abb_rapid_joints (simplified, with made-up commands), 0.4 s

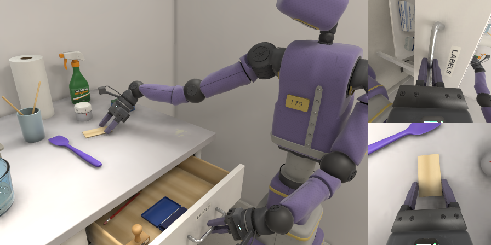R joints 43 44 66 37 22 -64 116, 349 -595 914, 71 -23 -66, -30 -95 0, 49. L joints 24 -8 -15 58 61 -54 -2, 391 -89 801, 26 -84 -48, 0 -50 87, 10. Torso joints 389. Camera 878 195 1388, -70 -56 -44, -63 78 1
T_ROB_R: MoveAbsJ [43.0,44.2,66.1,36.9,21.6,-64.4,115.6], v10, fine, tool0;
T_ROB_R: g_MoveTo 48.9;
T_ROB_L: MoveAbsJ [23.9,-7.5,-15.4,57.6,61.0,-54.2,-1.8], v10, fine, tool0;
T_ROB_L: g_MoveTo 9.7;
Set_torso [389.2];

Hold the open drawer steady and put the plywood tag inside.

T_ROB_R: MoveAbsJ [41.7,39.3,65.2,53.4,19.4,-74.7,122.1], v200, fine, tool0;
T_ROB_R: g_MoveTo 39.1;
T_ROB_L: MoveAbsJ [23.8,-7.3,-15.3,57.5,61.1,-54.3,-2.1], v10, fine, tool0;
T_ROB_L: g_MoveTo 0.0;
